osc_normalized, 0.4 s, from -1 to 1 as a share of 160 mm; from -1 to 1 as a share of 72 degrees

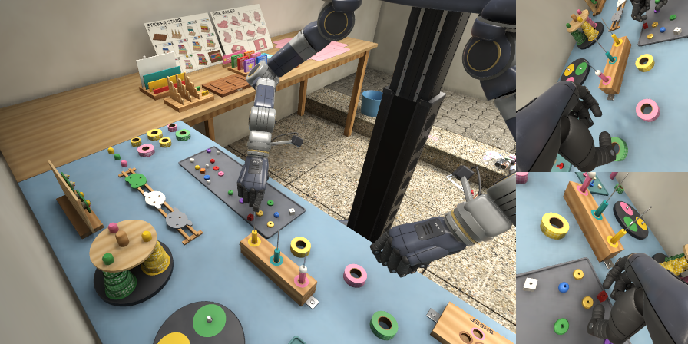R 488 -96 843, 2 2 -100, 80 59 3, 14, tips 18 26 106, 17 68 108, 6 43 74, -10 40 66, -22 39 59. L 472 279 942, 1 -2 -100, -66 75 -2, 13, tips 17 -27 107, 18 -66 108, 6 -44 74, -10 -40 66, -22 -39 60. Base. Camera 907 356 1444, -53 -58 -62, -74 67 0

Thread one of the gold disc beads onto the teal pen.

[0.002, 0.004, -0.065, 0.000, 0.000, 0.000, 0.69, 0.000, 0.000, 0.000, 0.000, 0.000, 0.000, 0.000, 0.000, 0.000, 0.000, 0.000, 0.000, 0.000, 0.000, 0.000, 0.000, 0.000, 0.000, 0.000, 0.000, 0.000, 0.73, 0.000, 0.000, 0.000, 0.000, 0.000, 0.000, 0.000, 0.000, 0.000, 0.000, 0.000, 0.000, 0.000, 0.000, 0.000, 0.000, 0.000, 0.000]
